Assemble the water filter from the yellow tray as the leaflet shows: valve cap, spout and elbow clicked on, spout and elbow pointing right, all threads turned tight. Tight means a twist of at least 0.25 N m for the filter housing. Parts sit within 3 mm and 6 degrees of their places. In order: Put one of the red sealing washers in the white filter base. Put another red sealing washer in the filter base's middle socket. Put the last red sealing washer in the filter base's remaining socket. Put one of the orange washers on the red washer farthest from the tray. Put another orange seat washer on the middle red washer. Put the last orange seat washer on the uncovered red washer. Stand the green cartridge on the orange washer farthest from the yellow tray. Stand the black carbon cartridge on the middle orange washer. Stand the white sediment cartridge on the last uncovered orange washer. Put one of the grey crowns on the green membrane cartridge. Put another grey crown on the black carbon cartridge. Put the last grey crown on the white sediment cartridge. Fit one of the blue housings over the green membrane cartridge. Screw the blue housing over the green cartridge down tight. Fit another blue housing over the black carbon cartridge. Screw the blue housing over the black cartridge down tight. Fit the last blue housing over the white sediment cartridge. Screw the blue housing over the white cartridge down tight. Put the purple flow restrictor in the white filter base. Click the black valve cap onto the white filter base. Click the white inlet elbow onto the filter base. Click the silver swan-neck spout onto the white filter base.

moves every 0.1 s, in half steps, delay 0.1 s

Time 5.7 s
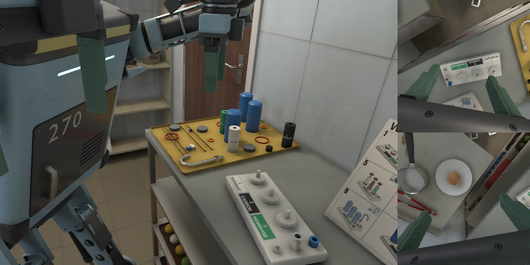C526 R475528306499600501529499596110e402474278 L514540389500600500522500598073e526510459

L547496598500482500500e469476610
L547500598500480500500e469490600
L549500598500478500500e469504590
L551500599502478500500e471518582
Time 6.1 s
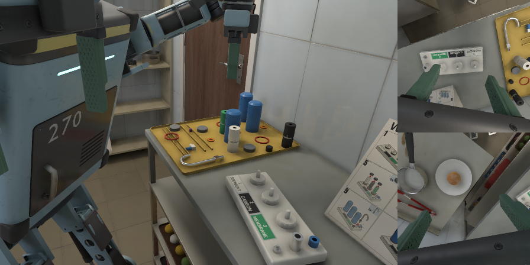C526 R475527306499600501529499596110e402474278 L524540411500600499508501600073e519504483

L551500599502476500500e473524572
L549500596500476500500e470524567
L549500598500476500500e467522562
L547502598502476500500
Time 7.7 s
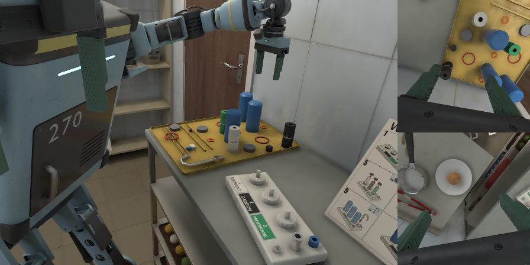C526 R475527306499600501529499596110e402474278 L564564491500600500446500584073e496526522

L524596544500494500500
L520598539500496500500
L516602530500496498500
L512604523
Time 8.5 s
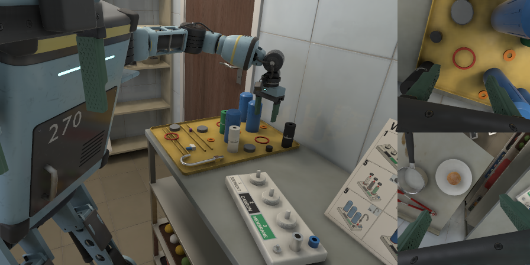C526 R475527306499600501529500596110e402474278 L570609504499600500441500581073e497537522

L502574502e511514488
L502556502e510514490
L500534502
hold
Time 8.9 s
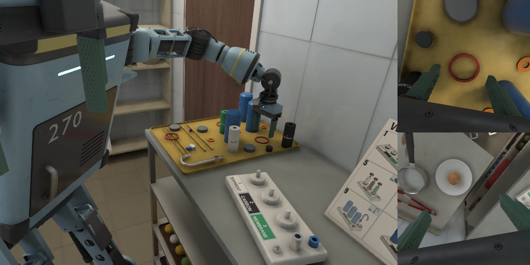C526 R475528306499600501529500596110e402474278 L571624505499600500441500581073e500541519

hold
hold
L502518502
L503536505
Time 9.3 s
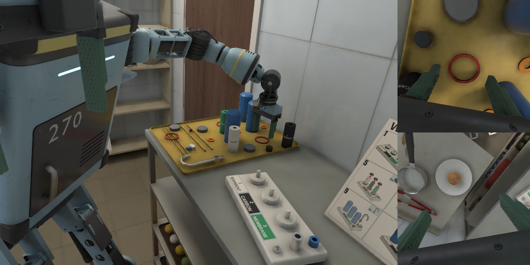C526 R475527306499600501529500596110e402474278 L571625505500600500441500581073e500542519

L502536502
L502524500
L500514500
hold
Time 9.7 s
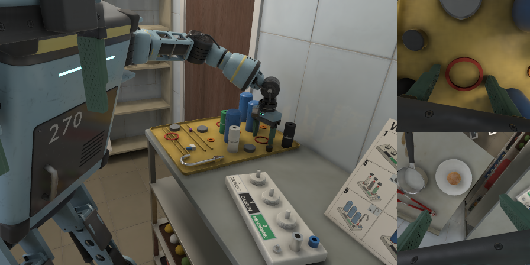C526 R475527306499600501529500596110e402474278 L571632506500600500441500581073e502544517

hold
L500500500500500500480
hold
hold
hold
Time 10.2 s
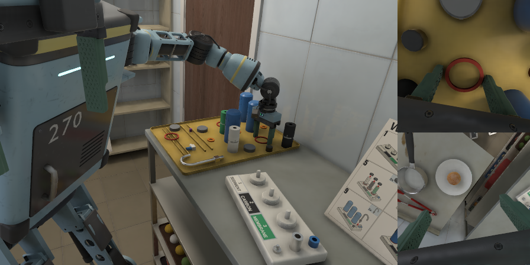C526 R475527306499600501529500596110e402474278 L571632506500600500441500581058e502545517

hold
L500500500500500500494
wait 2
L500478500
L499454496
L498432481
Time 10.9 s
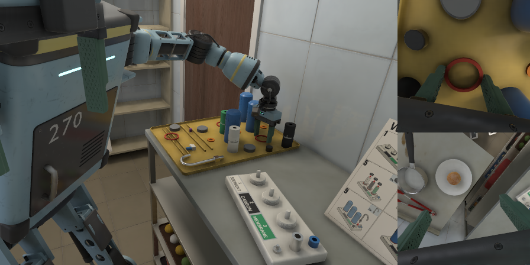C526 R475528306499600501529500596110e402474278 L571629505500600500441500581058e502544518

L496422462
L495428436
L493440417
L491458404500502500500e520482484
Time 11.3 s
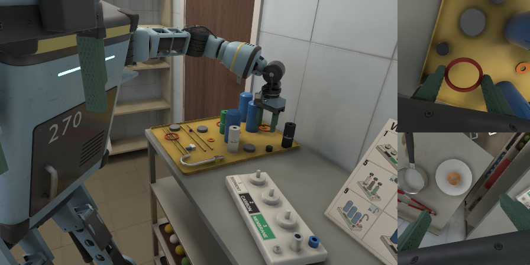C526 R475527306499600501529500596110e402474278 L570613495500600500441500581058e499539520

L493470398
L492480392
L490488394
L492492392500502500500
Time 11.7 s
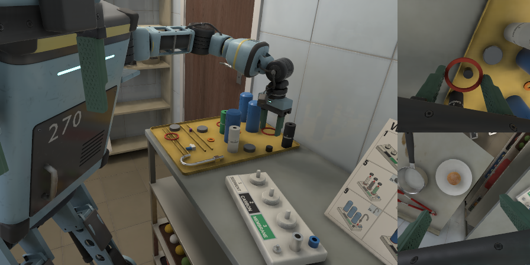C526 R475528306499600501529500596110e402474278 L568607472500600500442500581057e504536515

L492496392
L490500392500502500500
L490500394e541496443
L492500394498502500500e540494437
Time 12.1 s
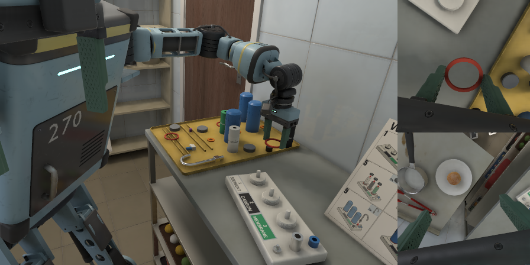C526 R475527306499600501529500596110e402474278 L566606448500600501443500582057e513537505

L492498392
L490500392500502500500
L490502394
L492500392
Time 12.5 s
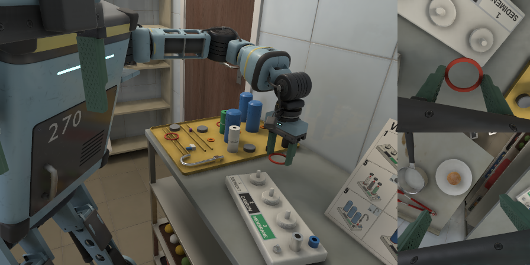C526 R475528306499600501529500596110e402474278 L564606424500600500444500583057e522536490

L492500394498502500500
L490500392
L492504392e516500405
L493512398500502498500
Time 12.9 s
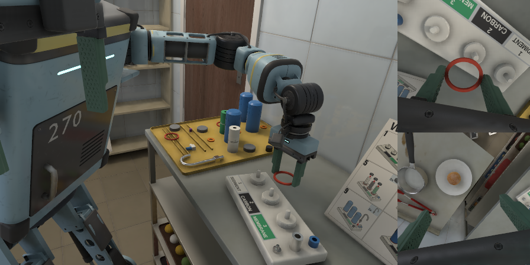C526 R475527306499600501529500596110e402474278 L562607400499600500445500583057e528538471

L493520409
L493532437
L496536469
L500524492
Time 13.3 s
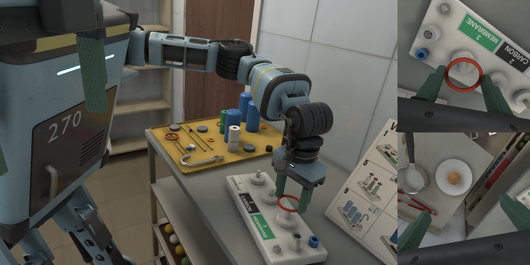C526 R475528306499600501529500596110e402474278 L561612383500600500445500584057e529540453

hold
L500500500
hold
L500504500
L500512500
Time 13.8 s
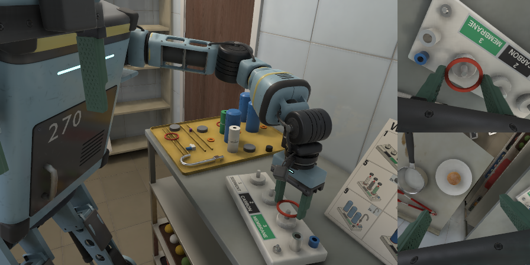C526 R475527306499600501529500596110e402474278 L561614383500600500445500584057e529542451

L500524500500500502500
L500526500
L500520500
L500518500
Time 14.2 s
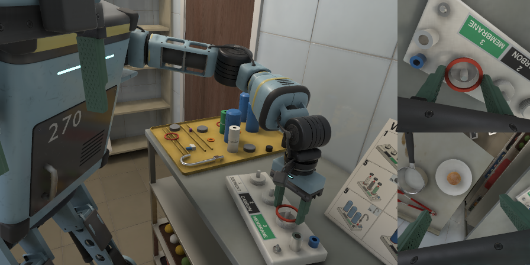C526 R475528306499600501529500596110e402474278 L561618383499600500445500584057e528545451

L500518502
L500516502
L500514500
L500518500
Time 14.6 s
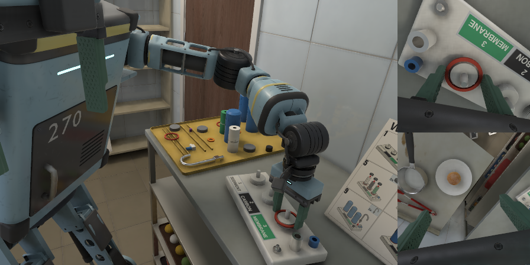C526 R475527306499600501529500596110e402474278 L561622383499600500445500584057e528547450

L500520500
L500514500
hold
hold
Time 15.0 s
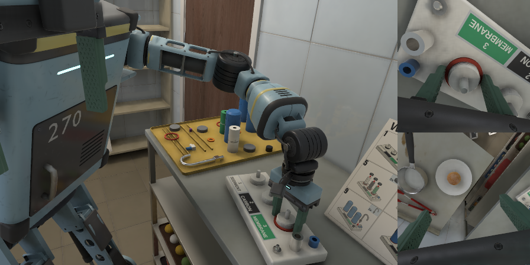C526 R475527306499600501529500596110e402474278 L561625383500600500445500584057e528548449

L500506500500500500511
hold
hold
hold
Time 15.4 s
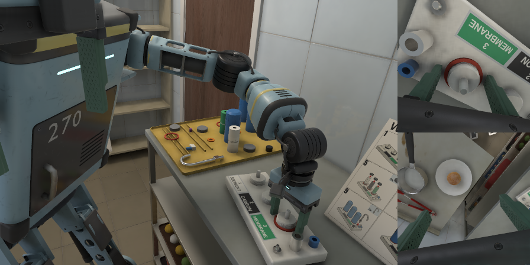C526 R475528306499600501529500596110e402474278 L561625383500600500445500584068e528548450

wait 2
L500480500
L499456504502500500505
L499430516
L495420534500498500500
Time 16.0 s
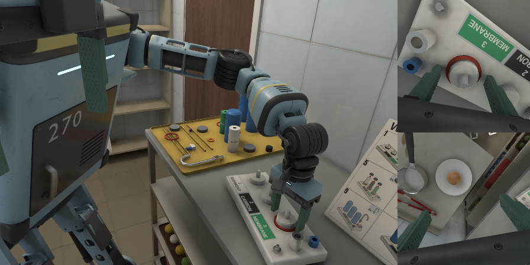C526 R475527306499600501529500596110e402474278 L561621383500600500445500584070e528546451

L491422555
L487432573
L486448587500498502500
L485460593500496502500
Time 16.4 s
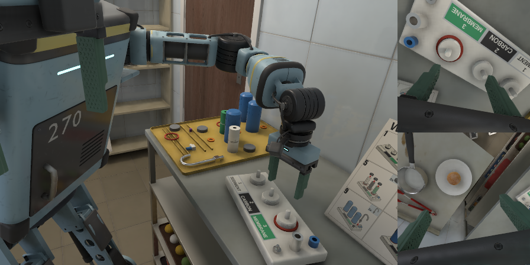C526 R475527306499600501529499596110e402474278 L559604395500600500445500583073e529537465

L484468597500496500500e478476594
L483476601502496500500
L483482603502496502500
L483488601500496502500
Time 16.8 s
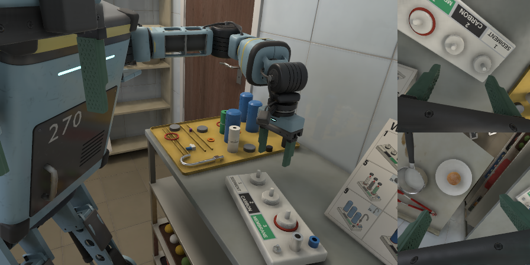C526 R475528306499600501529499596110e402474278 L555597416500600500442500582073e524532486

L483492603500496500500
L483494603502494500500
L483496603
L483500603500496502500
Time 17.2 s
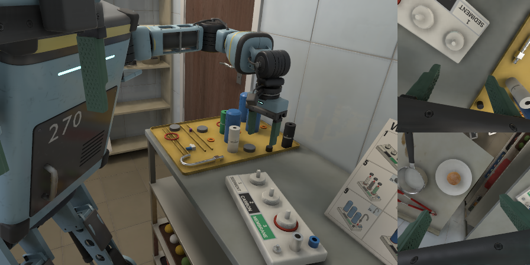C526 R475527306499600501529499596110e402474278 L551594439500600500439500579073e513532506

L483502603500494502500e437500567
L483502601502494500500e434500562
L483500603500494500500e428504559
L483500603500494500500
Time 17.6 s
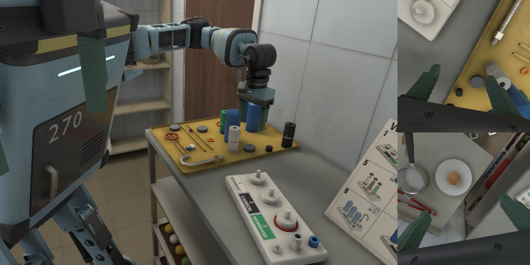C526 R475528306499600501529499596110e402474278 L547594461500600500436500577073e499533521

L483500603
L483500603502496500500
L483500601502494500500
L483500601500494500500
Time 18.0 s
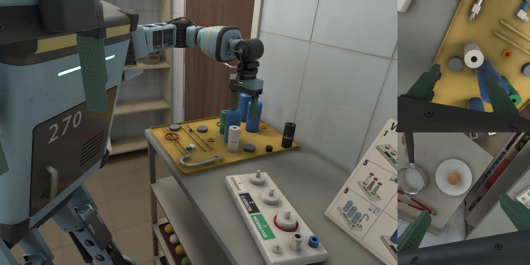C526 R475527306499600501529499596110e402474278 L544594484500600500434500575073e482534531

L483502603
L483504603500496502500
L483508603502494500500
L483516601502496500500
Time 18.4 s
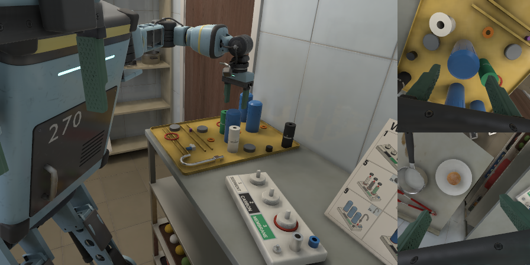C526 R475527306499600501529499596110e402474278 L540594506500600499431500572073e468536536

L484528597500496500500e463512511
L485540593
L487556581
L488572569502498500500
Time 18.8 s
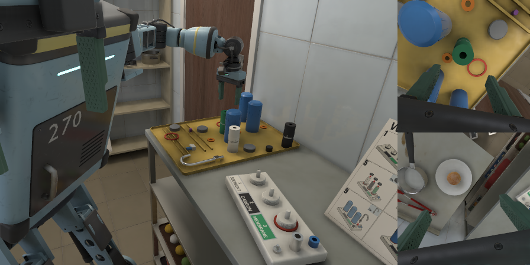C526 R475527306499600501529499596110e402474278 L536600528500600499429501570073e460538538

L492582547
L496584530
L499570516
L501550506
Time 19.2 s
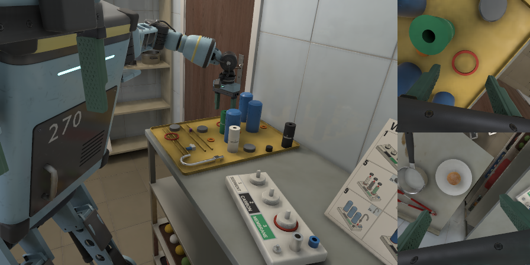C526 R475527306499600501529500596110e402474278 L534617539500600500428500570073e461537538

L500526500
hold
hold
hold
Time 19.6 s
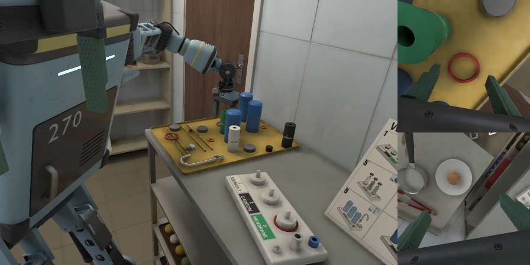C526 R475527306499600501529500596110e402474278 L534624540500600500428500570073e464537538

L502518502
L504536503
L502536502
L500526500
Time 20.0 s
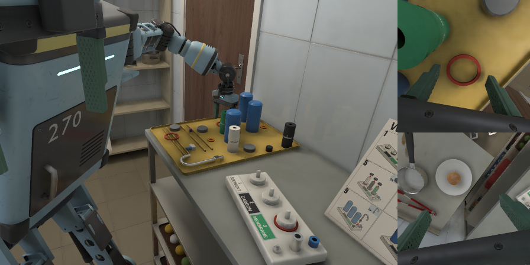C526 R475527306499600501529500596110e402474278 L534628540500600500428500570073e466538537

L500514500
hold
L500500500
L500500500500500500480
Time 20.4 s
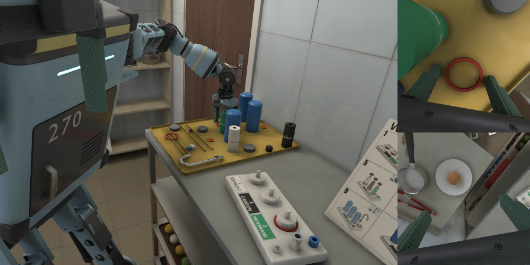C526 R475527306499600501529500596110e402474278 L534632540500600500428500570073e468538537

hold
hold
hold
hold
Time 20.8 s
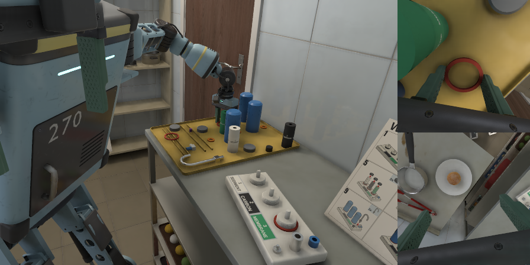C526 R475527306499600501529500596110e402474278 L534632540500600500428500570057e468538537

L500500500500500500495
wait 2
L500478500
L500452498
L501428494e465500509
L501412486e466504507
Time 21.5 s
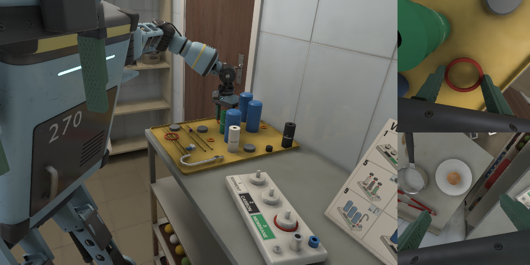C526 R475527306499600501529500596110e402474278 L534627540500600500428500570057e465537537

L504404472e474502505
L507406457e487498501
L509418438e502498500
L512428423
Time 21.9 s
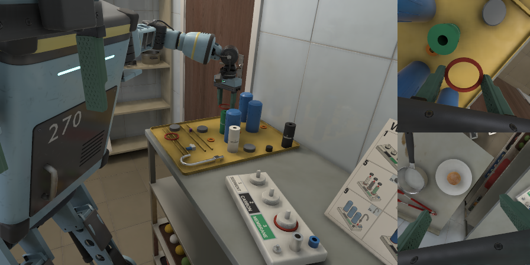C526 R475527306499600501529500596110e402474278 L535606535501600500428500570057e459538539

L517442410
L515462401
L516476395
L518486393500502500500
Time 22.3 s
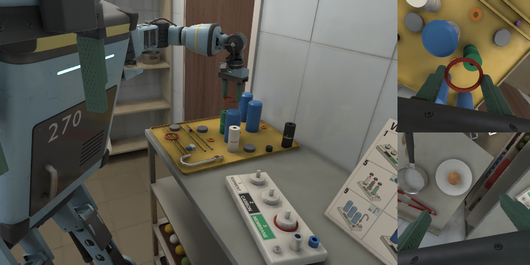C526 R475528306499600501529500596110e402474278 L538593515500600500428500570057e464536538

L519492392
L517496391
L516500393498502500500
L518500393
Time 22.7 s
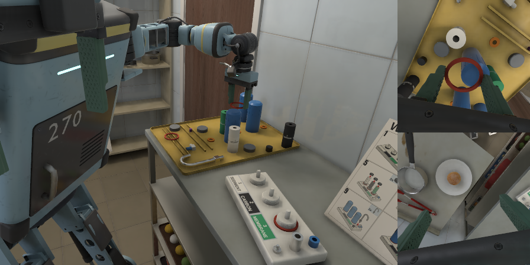C526 R475527306499600501529500596110e402474278 L542591491500600501429499570057e477535533

L519500392
L517500391500502500500e575486452
L516500393
L518498393
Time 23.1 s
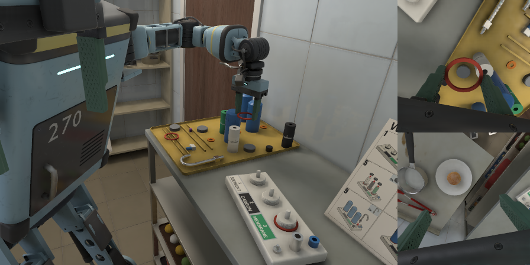C526 R475527306499600501529500596110e402474278 L546592468500600500430500571057e494533524

L517500391498502500500
L517502391
L516506395e563492421
L516510393
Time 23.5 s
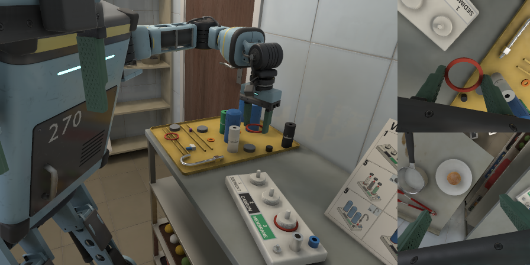C526 R475527306499600501529500596110e402474278 L550592444500600500431500572057e510531510

L518516393500502500500
L518524395
L514538403
L513554411
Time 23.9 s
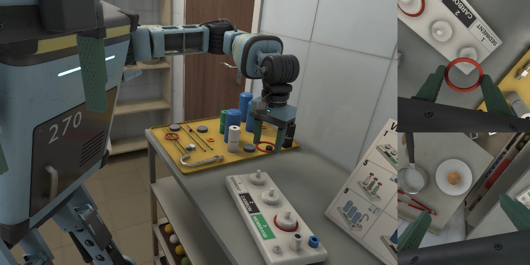C526 R475527306499600501529500596110e402474278 L553595420499600501431499572057e522532490

L512572433
L509582457e510534453
L504574482
L501554496
